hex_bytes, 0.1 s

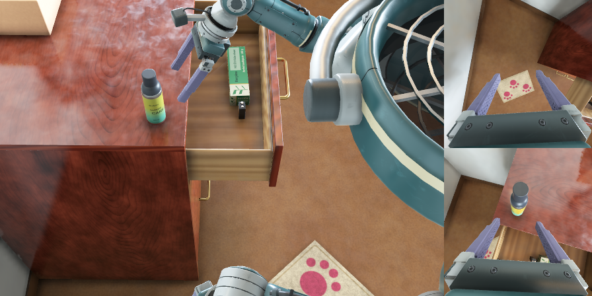R -85 748 687, -50 86 -10, -20 0 98, 80. L -21 777 187, -19 98 6, -44 -14 89, 80. Camera 1044, 0 82 57, 100 0 0

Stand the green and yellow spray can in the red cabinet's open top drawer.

85C7FD8BB800800800000800800800800800800000
